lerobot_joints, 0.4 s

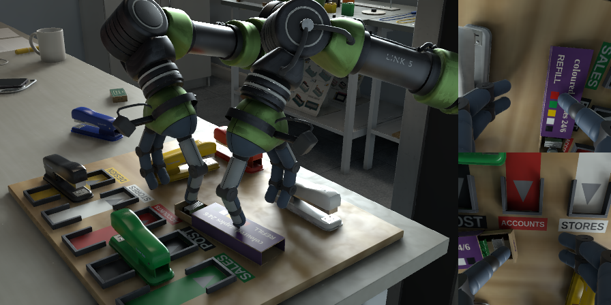R joints -7 11 93 41 -102 99, 519 -98 795, 0 0 -100, 14 -99 0, 58, tips 0 -38 145, 12 36 146, -12 36 146. L joints -31 0 108 -23 -78 -143, 464 34 802, -4 -1 -100, 99 13 -4, 56, tips 0 37 145, 12 -36 147, -12 -37 147. Torso joints 588. Camera 873 524 1160, -54 -74 -40, -80 59 -1
{"right_j1.pos": -6.7, "right_j2.pos": 11.3, "right_j3.pos": 93.2, "right_j4.pos": 41.1, "right_j5.pos": -101.9, "right_j6.pos": 98.5, "right_grip.pos": 46, "right_thumb_x.pos": 0.0, "right_thumb_y.pos": -38.5, "right_thumb_z.pos": 145.0, "right_index_x.pos": 11.5, "right_index_y.pos": 36.5, "right_index_z.pos": 146.2, "right_middle_x.pos": -11.5, "right_middle_y.pos": 36.5, "right_middle_z.pos": 146.2, "left_j1.pos": -31.1, "left_j2.pos": 0.2, "left_j3.pos": 108.2, "left_j4.pos": -22.7, "left_j5.pos": -78.2, "left_j6.pos": -142.9, "left_grip.pos": 45, "left_thumb_x.pos": 0.0, "left_thumb_y.pos": 37.1, "left_thumb_z.pos": 145.1, "left_index_x.pos": 11.5, "left_index_y.pos": -36.4, "left_index_z.pos": 146.5, "left_middle_x.pos": -11.5, "left_middle_y.pos": -36.6, "left_middle_z.pos": 146.8, "t1.pos": 588.2}

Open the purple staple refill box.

{"right_j1.pos": 0.4, "right_j2.pos": 12.1, "right_j3.pos": 92.0, "right_j4.pos": 41.3, "right_j5.pos": -106.4, "right_j6.pos": 93.0, "right_grip.pos": 45, "right_thumb_x.pos": 0.0, "right_thumb_y.pos": -37.5, "right_thumb_z.pos": 146.0, "right_index_x.pos": 11.5, "right_index_y.pos": 36.6, "right_index_z.pos": 146.2, "right_middle_x.pos": -11.5, "right_middle_y.pos": 36.6, "right_middle_z.pos": 146.2, "left_j1.pos": -30.9, "left_j2.pos": 0.5, "left_j3.pos": 107.7, "left_j4.pos": -22.1, "left_j5.pos": -78.5, "left_j6.pos": -143.1, "left_grip.pos": 47, "left_thumb_x.pos": 0.0, "left_thumb_y.pos": 39.1, "left_thumb_z.pos": 146.1, "left_index_x.pos": 11.5, "left_index_y.pos": -36.7, "left_index_z.pos": 146.6, "left_middle_x.pos": -11.5, "left_middle_y.pos": -36.9, "left_middle_z.pos": 146.8, "t1.pos": 587.8}
